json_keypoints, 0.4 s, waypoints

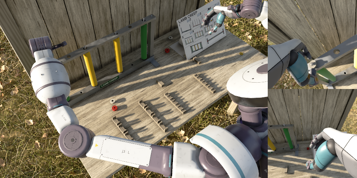R 641 -360 433, 19 42 -88, 91 -41 0, 51, tips 22 22 153, 34 93 155, 9 93 155. L 969 443 382, 1 0 -100, -100 1 -1, 24, tips 24 -27 133, 25 -89 135, 9 -54 92. Base. Camera -29 574 1326, 51 -33 -80, -58 -82 -4
{"right": {"points": [617.9, -411.3, 539.6, 608.7, -345.6, 433.5, 673.0, -374.9, 433.4], "thumb": [21.6, 22.4, 153.0], "index": [33.6, 93.4, 154.8], "middle": [8.9, 93.3, 154.8]}, "left": {"points": [968.0, 442.3, 501.9, 946.7, 443.0, 381.7, 990.6, 442.4, 382.0], "thumb": [23.9, -27.4, 133.5], "index": [24.8, -89.1, 135.4], "middle": [8.8, -54.5, 92.4]}, "base": [0.0, 0.0, 0.000]}

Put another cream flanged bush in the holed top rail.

{"right": {"points": [617.7, -411.4, 539.6, 608.7, -345.8, 433.5, 672.8, -375.0, 433.4], "thumb": [21.5, 22.5, 153.0], "index": [33.6, 93.7, 154.7], "middle": [8.9, 93.7, 154.8]}, "left": {"points": [957.4, 436.2, 535.2, 936.2, 436.2, 415.1, 980.2, 436.8, 415.4], "index": [24.9, -89.9, 135.4], "middle": [8.8, -54.2, 92.2]}, "base": [-0.1, -0.1, 0.000]}
